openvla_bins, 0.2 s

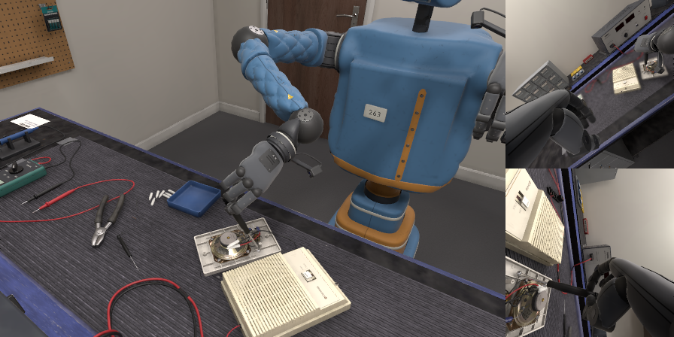R -51 67 662, -75 56 35, -21 30 -93, 0, tips 17 38 107, 25 60 109, 6 45 63, -14 43 56. L 403 -71 592, 0 83 55, 55 -46 70, 22, tips 17 -27 124, 25 -66 125, 6 -66 125, -14 -67 121. Camera 548, 0 -83 -55

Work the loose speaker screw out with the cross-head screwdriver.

128 129 129 128 128 128 0 128 128 128 128 128 128 128 128 128 128 128 128 128 128 128 128 128 128 59 128 128 128 128 128 128 128 128 128 128 128 128
